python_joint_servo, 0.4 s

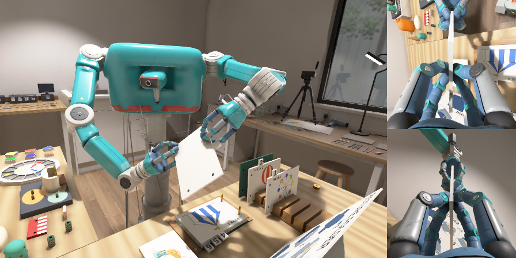R joints 47 11 -87 52 -125 -75 -96, 466 50 223, 32 70 64, 85 -52 14, 5, tips 0 -9 123, 10 0 122, 0 9 123, -9 0 123. L joints 68 46 -60 74 118 -70 2, 533 127 281, -9 -68 -73, -88 40 -26, 4, tips 0 8 122, 9 0 122, 0 -10 122, -8 0 122. Torso joints 558. Base. Camera 1086 -28 477, -94 20 -29, 19 98 5
right.servo_j([0.823, 0.196, -1.525, 0.907, -2.180, -1.304, -1.674])
right.gripper.move(0.005)
right.move_thumb(0.000, -0.009, 0.123)
right.move_index(0.010, 0.000, 0.122)
right.move_middle(0.000, 0.009, 0.123)
right.move_ring(-0.009, 0.000, 0.123)
left.servo_j([1.187, 0.807, -1.042, 1.292, 2.057, -1.224, 0.040])
left.gripper.move(0.004)
left.move_thumb(0.000, 0.008, 0.122)
left.move_index(0.009, 0.000, 0.122)
left.move_middle(0.000, -0.010, 0.122)
left.move_ring(-0.008, 0.000, 0.122)
torso.move(0.558)
base.move(0.000, 0.000, 0.000)

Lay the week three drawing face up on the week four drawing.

right.gripper.move(0.000)
right.move_thumb(0.000, 0.013, 0.107)
right.move_index(-0.020, 0.000, 0.098)
right.move_middle(0.000, -0.022, 0.097)
right.move_ring(0.022, 0.000, 0.097)
left.servo_j([1.187, 0.807, -1.042, 1.293, 2.056, -1.223, 0.041])
left.gripper.move(0.009)
left.move_thumb(0.000, 0.011, 0.123)
left.move_index(0.013, 0.000, 0.123)
left.move_middle(0.000, -0.013, 0.122)
left.move_ring(-0.011, 0.000, 0.123)
